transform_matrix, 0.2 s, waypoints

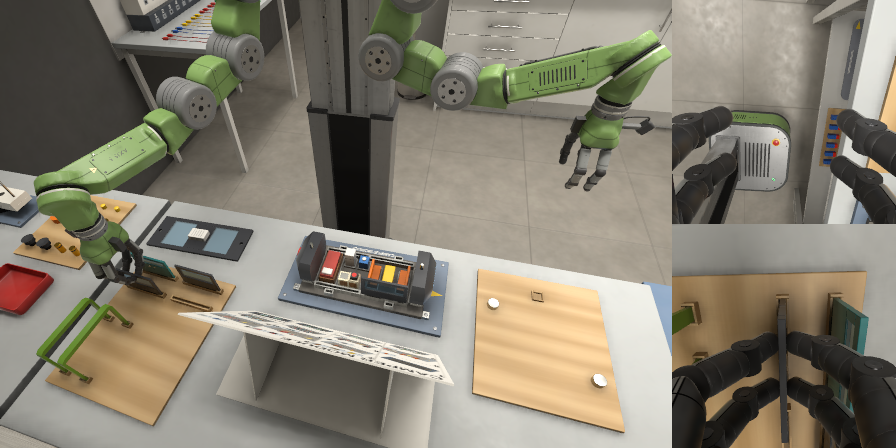R 585 -362 85, 0 0 -100, -100 4 0, 3, tips 18 -10 147, 18 9 147, -18 8 148, -18 -10 147. L 149 590 200, 0 0 -100, 100 5 0, 69, tips 18 43 147, 18 -42 146, -18 -42 147, -18 42 146. Base. Camera 909 287 776, -63 -23 -74, -28 96 -6
right matrix: -0.043 -0.999 0.005 0.585 -0.999 0.043 -0.004 -0.362 0.004 -0.005 -1.000 0.085; gripper: 0.003; thumb: 0.018 -0.010 0.147; index: 0.018 0.009 0.147; middle: -0.018 0.008 0.148; ring: -0.018 -0.010 0.147
left matrix: -0.048 0.999 0.005 0.149 0.999 0.048 0.004 0.590 0.003 0.005 -1.000 0.200; gripper: 0.069; thumb: 0.018 0.043 0.147; index: 0.018 -0.042 0.146; middle: -0.018 -0.042 0.147; ring: -0.018 0.042 0.146
base: 0.000 0.000 0.000

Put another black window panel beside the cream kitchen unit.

right matrix: -0.043 -0.999 0.004 0.586 -0.999 0.043 -0.003 -0.362 0.003 -0.004 -1.000 0.086; gripper: 0.000; thumb: 0.018 0.002 0.141; index: 0.018 -0.005 0.139; middle: -0.018 -0.007 0.139; ring: -0.018 0.006 0.139
left matrix: -0.048 0.999 0.004 0.150 0.999 0.048 0.004 0.589 0.004 0.004 -1.000 0.200; index: 0.018 -0.043 0.146; middle: -0.018 -0.043 0.147; ring: -0.018 0.043 0.146
